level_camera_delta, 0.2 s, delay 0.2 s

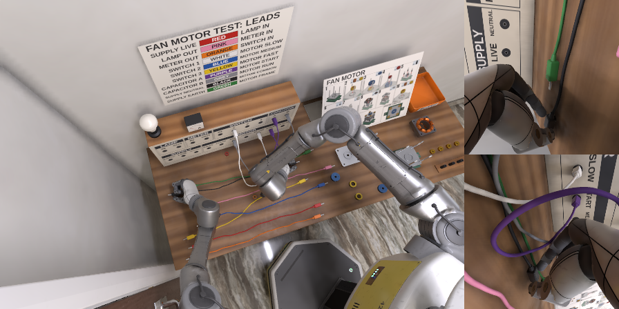R 247 1168 370, 72 67 19, -26 0 97, 9, tips 16 33 135, 17 69 136, 7 47 80, -11 43 71. L -240 1169 241, -74 67 -5, 6 0 -100, 9, tips 16 -32 134, 16 -69 135, 7 -47 80, -11 -44 71. Base. Camera 1187, -1 94 33, 100 1 0

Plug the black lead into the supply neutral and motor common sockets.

R500507500500500500499t500500499i501500500m500500500r500500500 L500505499500500500500t500500500i500500500m500500500r500500500
